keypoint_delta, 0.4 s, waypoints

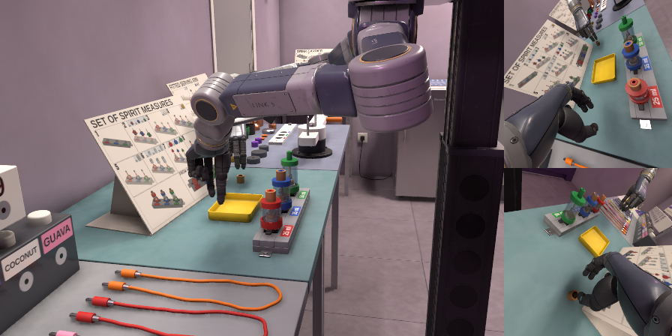R -48 378 1345, 0 100 0, -2 0 -100, 34, tips 15 22 124, 24 71 126, 7 71 125, -10 40 66, -21 39 59. L -80 313 891, 0 100 1, 27 1 -96, 30, tips 15 -24 124, 24 -69 126, 6 -70 125, -10 -40 66, -21 -39 60. Base. Camera 447, -1 28 96, 100 4 0

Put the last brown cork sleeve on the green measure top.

R498520518498499505501499496t500500500i500500500m500500500r500500500l500500500 L500500500501500495499500504t500500500i500500500m500500500r500500499l500500500 B500500500
